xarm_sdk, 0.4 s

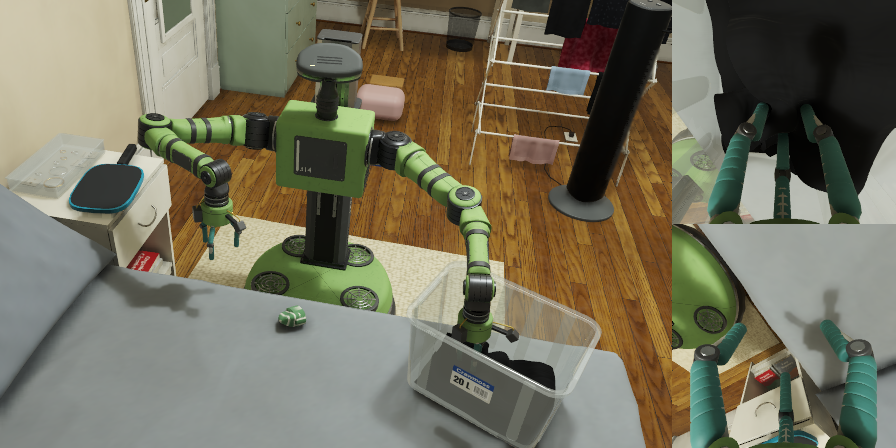R 421 -220 154, 9 0 -100, 100 2 9, 90. L 568 494 50, 5 9 -99, 96 28 7, 44. Camera 1692 281 1222, -80 -11 -58, -18 98 6
right.set_servo_cartesian([421.1, -219.9, 153.7, 174.9, 0.0, 90.9])
right.set_gripper_position(750)
left.set_servo_cartesian([568.0, 493.7, 50.1, 175.9, -4.5, 106.5])
left.set_gripper_position(367)

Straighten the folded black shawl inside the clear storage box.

right.set_servo_cartesian([421.5, -219.6, 153.7, 175.0, 0.0, 90.9])
left.set_servo_cartesian([562.8, 492.5, 97.6, 176.3, -4.7, 102.8])
left.set_gripper_position(474)
